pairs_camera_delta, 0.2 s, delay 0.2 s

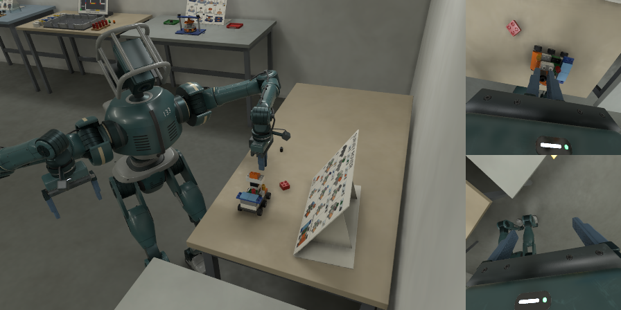R -445 142 1057, 7 81 58, -81 38 -44, 110. L 110 37 1353, 7 81 58, -40 55 -73, 14. Base. Camera 996, -7 -81 -58

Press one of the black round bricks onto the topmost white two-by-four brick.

R: position x=+0 y=-1 z=+0 | L: position x=+0 y=+6 z=+2 rotation rx=-0.3 ry=+0.0 rz=+0.0 grip=-14 | base forward=+0 left=+0 turn_left=+0.0
